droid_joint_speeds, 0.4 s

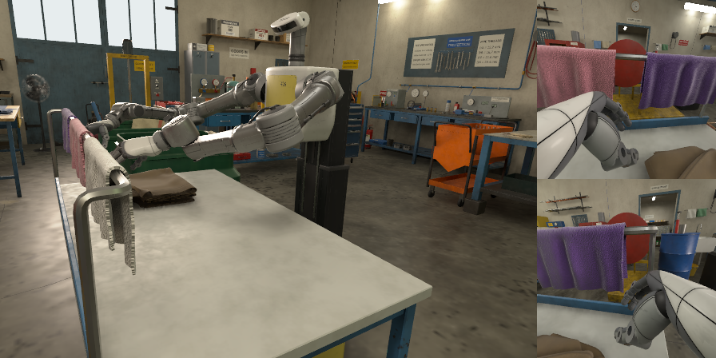R joints 40 55 -33 89 72 -40 40, 780 -310 956, 14 62 -77, 99 -6 14, 40, tips 14 23 134, 25 79 135, 6 79 135, -11 80 131. L joints 63 49 -80 106 10 -45 127, 719 37 962, 25 -61 -76, -97 -18 -17, 40, tips 14 -22 134, 24 -78 135, 6 -79 135, -11 -79 131. Torso joints 721. Base. Camera 880 1209 1236, -49 -83 -26, -86 50 4

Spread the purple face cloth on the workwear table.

[0.12, -0.11, -0.04, -0.22, 0.05, 0.01, -0.12, 0.62, 0.000, 0.000, 0.000, 0.000, 0.000, 0.000, 0.000, 0.000, 0.000, 0.000, 0.000, 0.000, 0.14, -0.26, -0.09, -0.52, 0.16, 0.26, -0.10, 0.61, 0.000, 0.000, 0.000, 0.000, 0.000, 0.000, 0.000, 0.000, 0.000, 0.000, 0.000, 0.000, -0.003, 0.000, 0.000, 0.000]
